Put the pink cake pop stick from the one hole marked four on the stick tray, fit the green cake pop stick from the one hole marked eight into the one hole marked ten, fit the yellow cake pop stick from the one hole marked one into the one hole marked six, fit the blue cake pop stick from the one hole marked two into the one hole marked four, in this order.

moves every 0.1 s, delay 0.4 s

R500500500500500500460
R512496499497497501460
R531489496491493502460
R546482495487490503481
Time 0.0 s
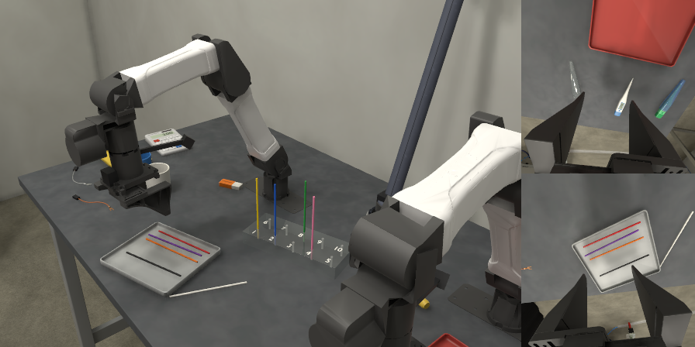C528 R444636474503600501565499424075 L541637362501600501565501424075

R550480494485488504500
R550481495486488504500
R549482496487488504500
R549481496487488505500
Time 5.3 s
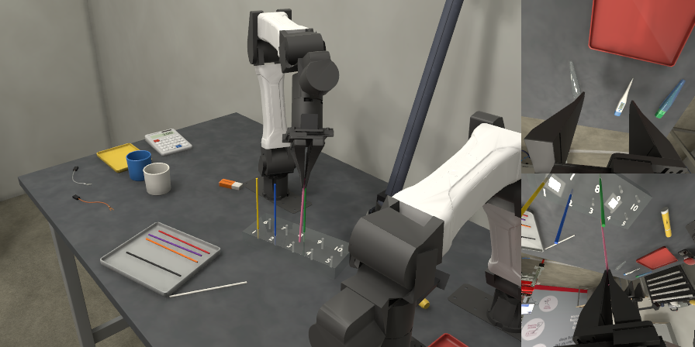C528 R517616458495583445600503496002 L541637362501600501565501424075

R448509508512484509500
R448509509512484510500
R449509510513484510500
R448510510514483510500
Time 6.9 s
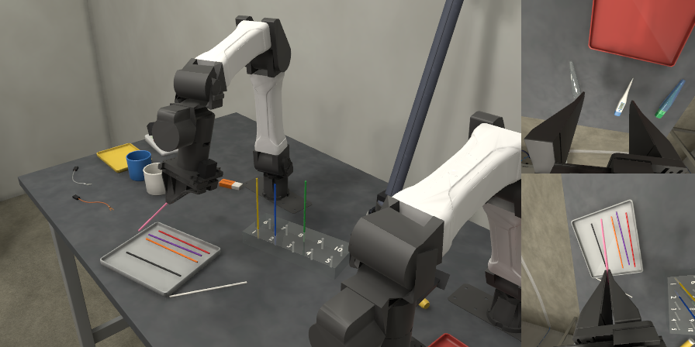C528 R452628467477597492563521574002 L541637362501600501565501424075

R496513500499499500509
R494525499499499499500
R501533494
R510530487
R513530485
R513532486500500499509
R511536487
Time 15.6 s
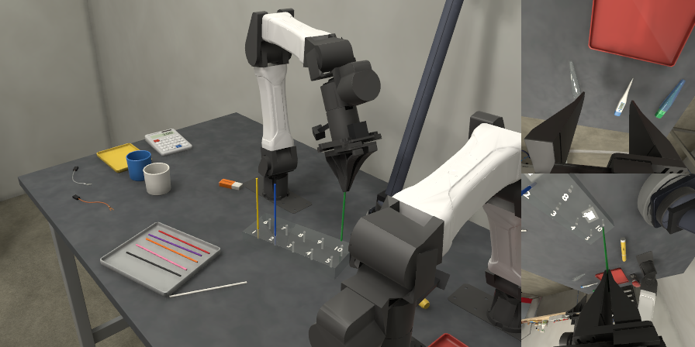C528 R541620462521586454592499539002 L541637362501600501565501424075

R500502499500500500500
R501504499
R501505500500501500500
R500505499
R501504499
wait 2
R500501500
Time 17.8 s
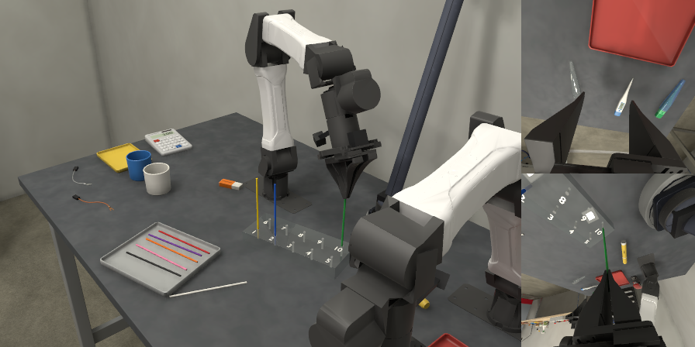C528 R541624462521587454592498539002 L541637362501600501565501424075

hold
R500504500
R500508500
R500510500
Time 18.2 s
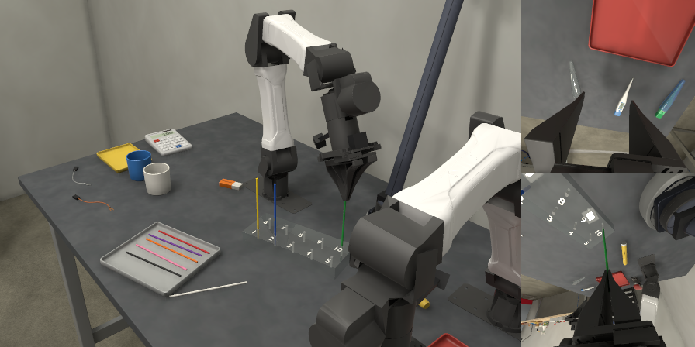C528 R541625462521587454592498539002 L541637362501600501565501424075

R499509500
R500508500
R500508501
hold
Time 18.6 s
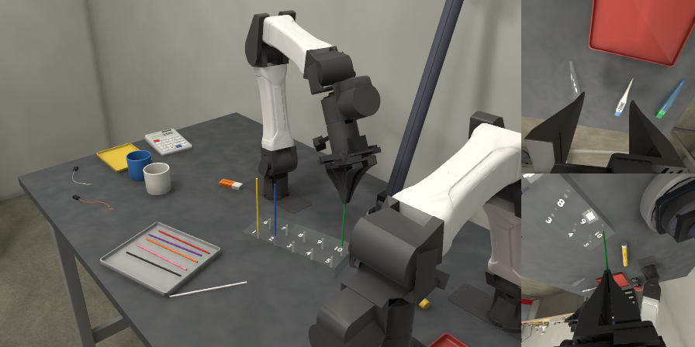C528 R541627462520587454592498539002 L541637362501600501565501424075

R500505500500500500500
hold
hold
R500505500500500500525
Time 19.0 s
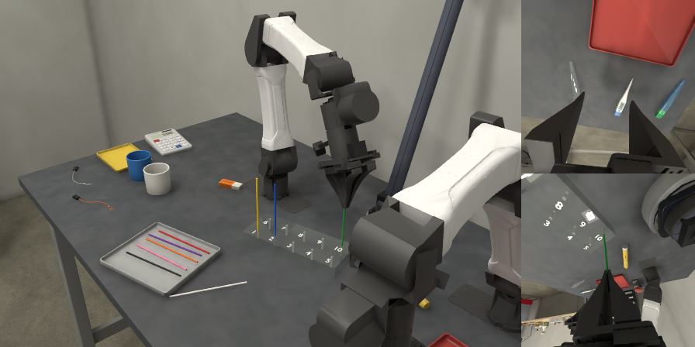C528 R541629462521586454592498538002 L541637362501600501565501424075

hold
hold
hold
hold
R501500499
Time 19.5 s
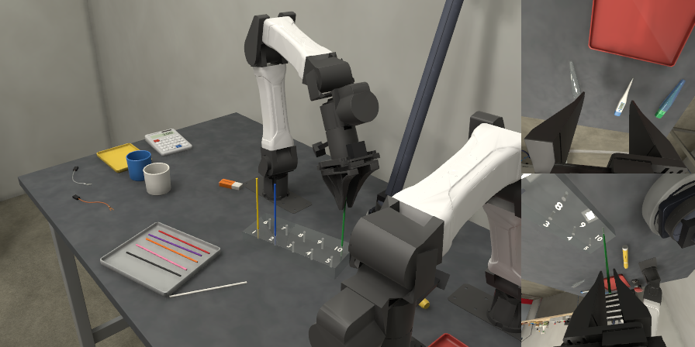C528 R541630462521586454592498538027 L541637362501600501565501424075

hold
hold
R500491499
R501480499
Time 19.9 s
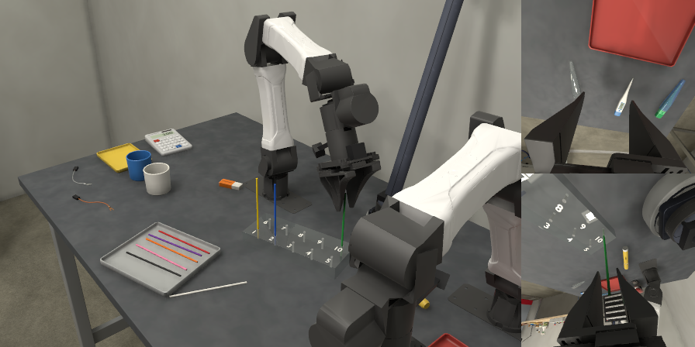C528 R541630462521586454592498538027 L541637362501600501565501424075

R501468499
R498465499500502500500
R489473504500508500500
R476485509501516500500
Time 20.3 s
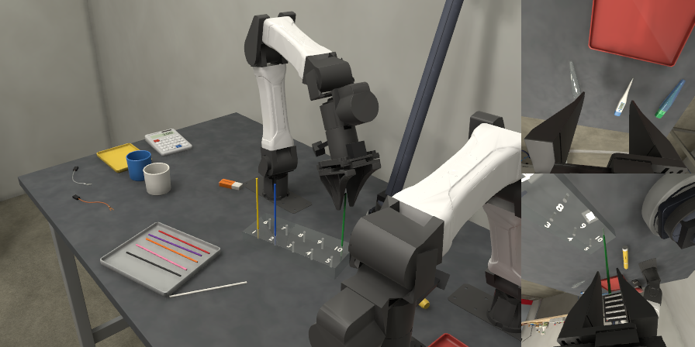C528 R541627462521586454592498539027 L541637362501600501565501424075

R461491514501522500500
R451491517500524500500
R445494521500525500500
R442498523501525500500
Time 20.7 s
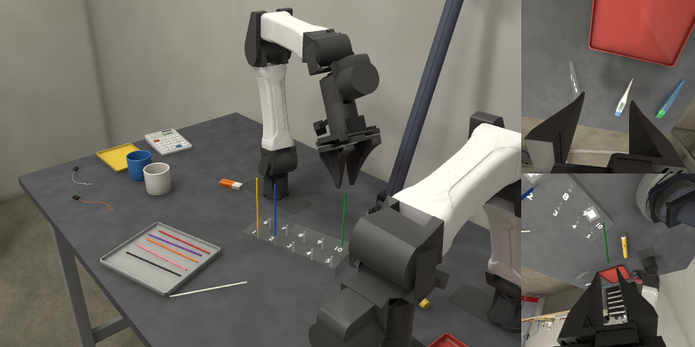C528 R537617463516586452596498529027 L541637362501600501565501424075

R444503523501525500500
R446506522501525500500
R456509519501523500500
R465511515501520500500
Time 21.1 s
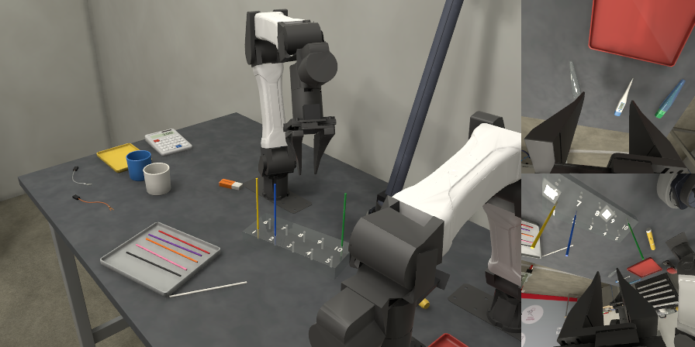C528 R519614469502586449600498499027 L541637362501600501565501424075

R481508509501513500500
R492504504
hold
hold
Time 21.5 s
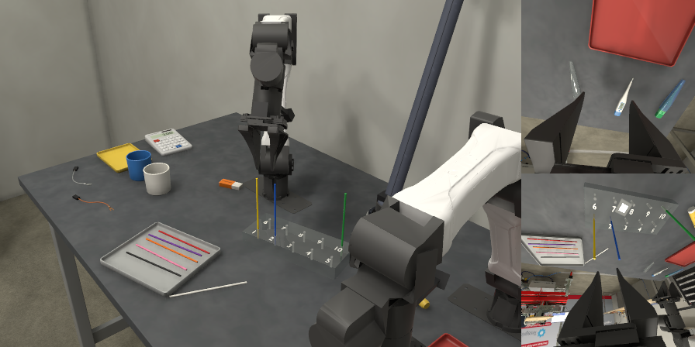C528 R498617477483586453593499464027 L541637362501600501565501424075

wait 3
R500513500
R500524500
R499528500
R499523499
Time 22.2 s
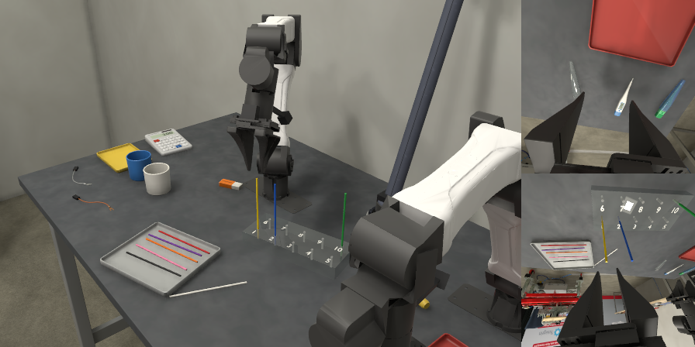C528 R496618478481587454591499460027 L541637362501600501565501424075

R499517499
R499511500
R500506499500500500500
hold
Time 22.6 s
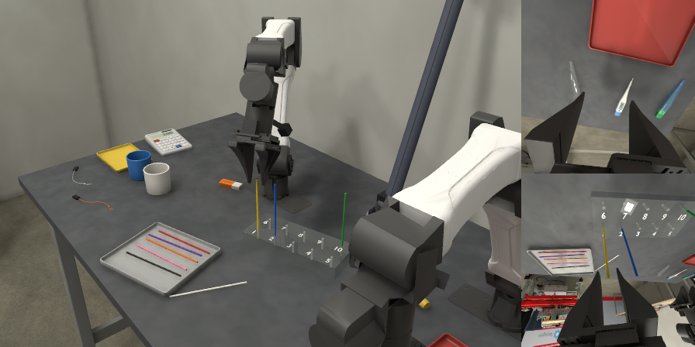C528 R496626478481587454591499460027 L541637362501600501565501424075

hold
R499501500500500500472
hold
hold
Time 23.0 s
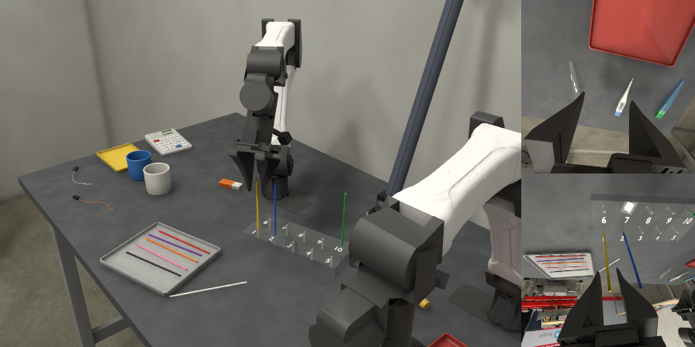C528 R496630478481587454591498460027 L541637362501600501565501424075

hold
hold
hold
R500497500
R500492500500500500500
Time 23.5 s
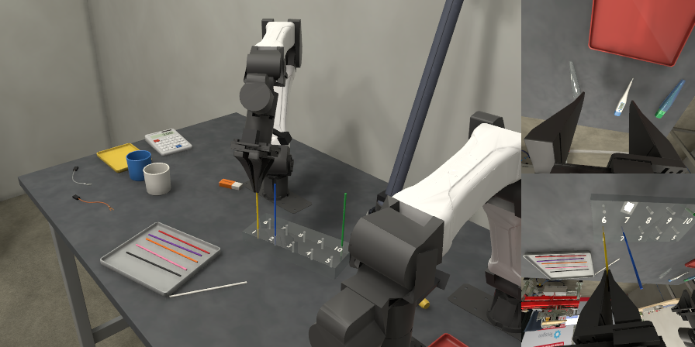C528 R496630478481587454591499459002 L541637362501600501565501424075

R500486500
R500482500
R500479500
R501478501
R506481509500501500500
R512488518500502500500
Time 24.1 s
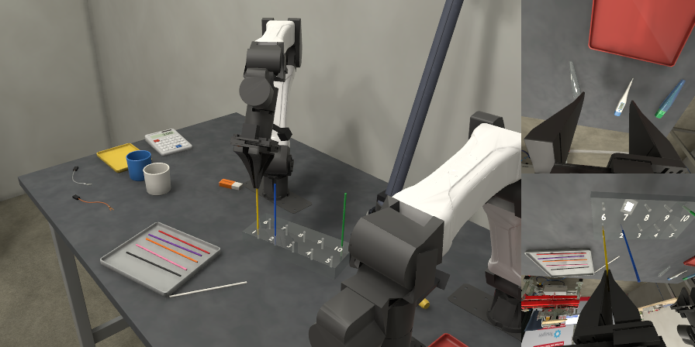C528 R496625478481587454591499460002 L541637362501600501565501424075

R516495523500502500500
R515501521499502500500
R509507515
R503510508
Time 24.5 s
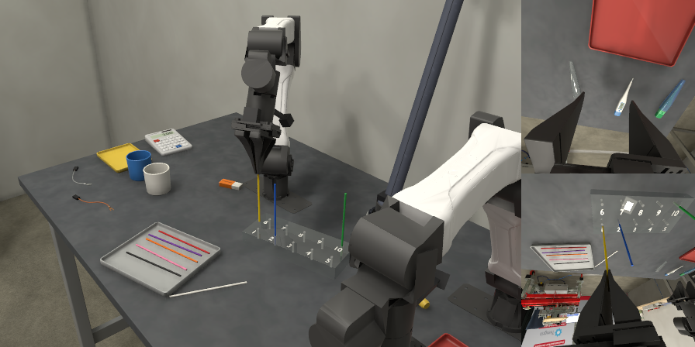C528 R498619480481587454591498459002 L541637362501600501565501424075

R500507503
hold
hold
hold
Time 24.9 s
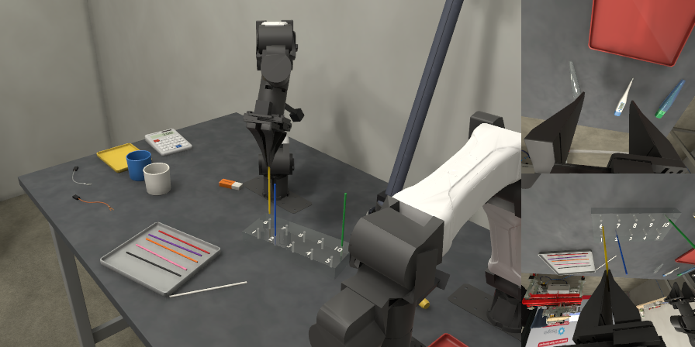C528 R503620487480586453590498457002 L541637362501600501565501424075

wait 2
R500504499
R500507499
R499508499
R499505499
R500504499
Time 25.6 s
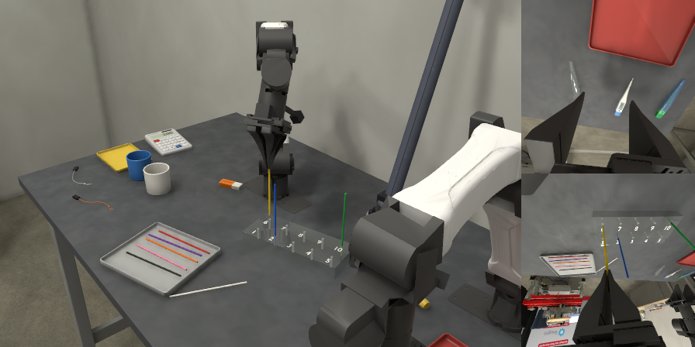C528 R503621487480587454590498457002 L541637362501600501565501424075

R500504499
R499504500
R500504500
R500504499
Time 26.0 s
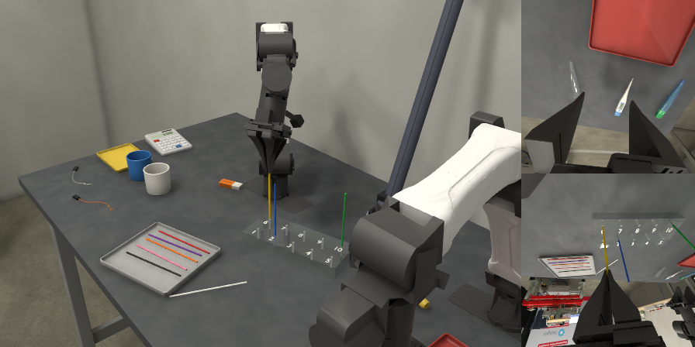C528 R503623487480587454590498457002 L541637362501600501565501424075

R499504499
hold
hold
hold
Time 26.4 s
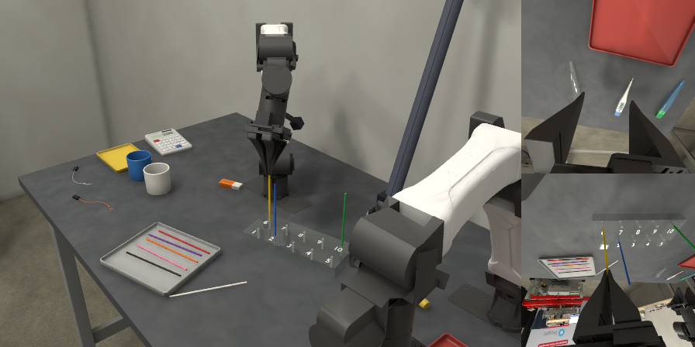C528 R503625487480587454590498457002 L541637362501600501565501424075

R500504499
R500507499
R499509499
R499509499
R500509499
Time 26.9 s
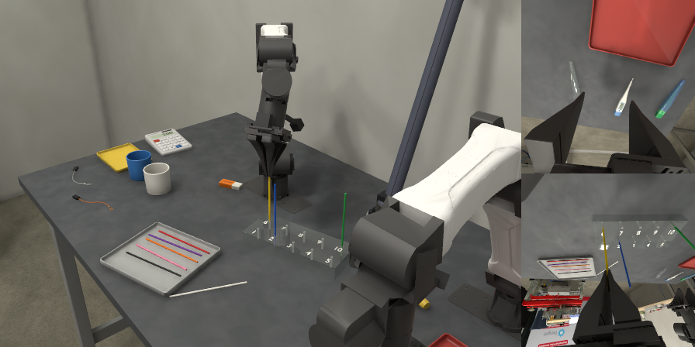C528 R503626487480587454590498457002 L541637362501600501565501424075

R500508499
R499505499500501500500
hold
hold
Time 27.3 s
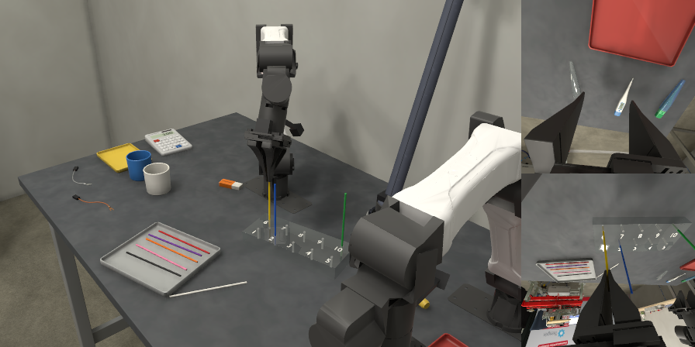C528 R503629487480587454590498457002 L541637362501600501565501424075

R500503499500500500525
hold
hold
hold
hold
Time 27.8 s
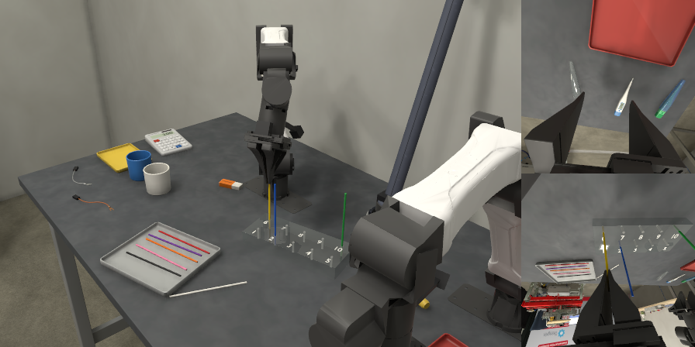C528 R503630487480587454590498457002 L541637362501600501565501424075

hold
R500493499
R500482498
R499469498
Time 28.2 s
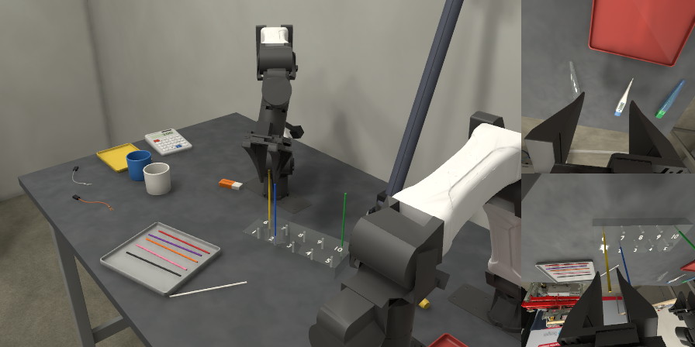C528 R503630487480587454590498457027 L541637362501600501565501424075

R500464497499500500500
R502472491500494501500
R503483483500488501500
R505493477500484500500
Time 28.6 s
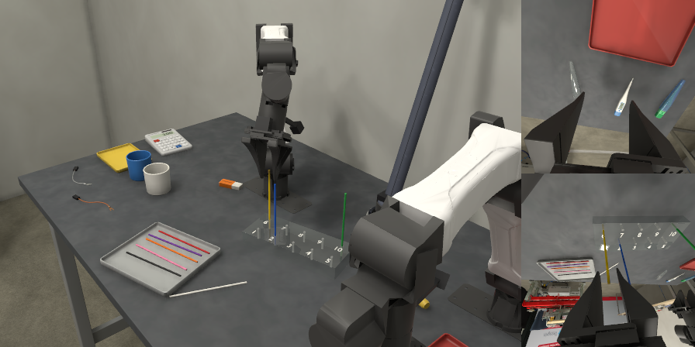C528 R503624487480587454590498457027 L541637362501600501565501424075

R507498472501482500500
R506503472501483500500
R505505475500484500500
R504504484499489500500
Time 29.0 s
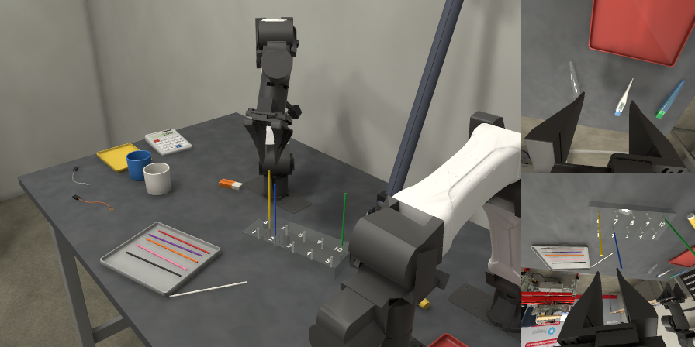C528 R503616482485586452594499467027 L541637362501600501565501424075

R502501492
hold
hold
hold
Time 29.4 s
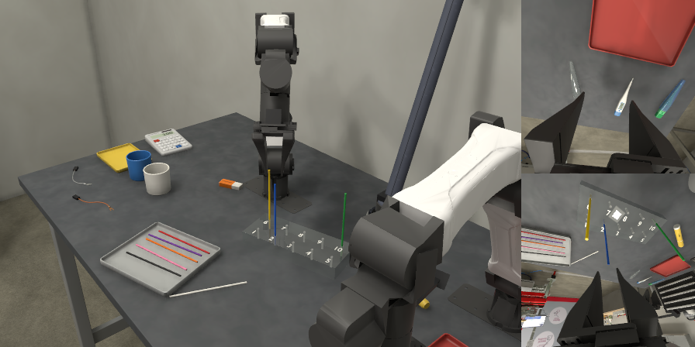C528 R506618472496587451600499490027 L541637362501600501565501424075

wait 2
R500512499
R500523499
R501527500
R501523499
R500516499
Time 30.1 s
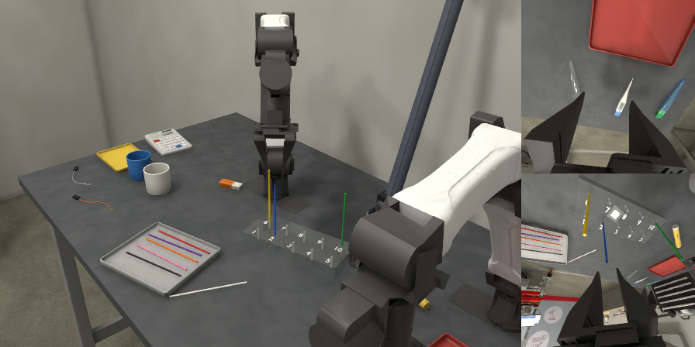C528 R506618472496587451600499491027 L541637362501600501565501424075

R500511499
hold
R501503500
hold
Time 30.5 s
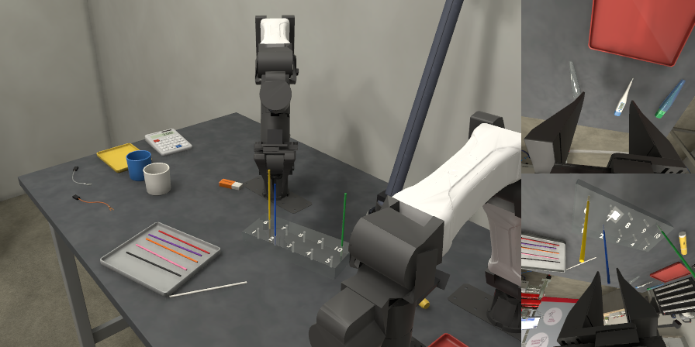C528 R506628472496587451600499491027 L541637362501600501565501424075

R500501500
R500500500500500500472
R501500499500500499500
R501500499500502498500
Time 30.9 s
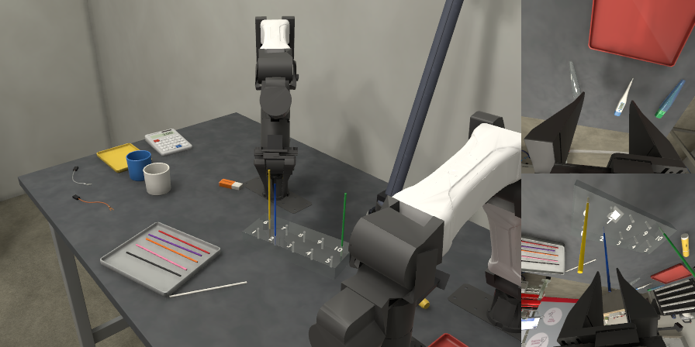C528 R506630472496587451600499491027 L541637362501600501565501424075

hold
hold
hold
hold
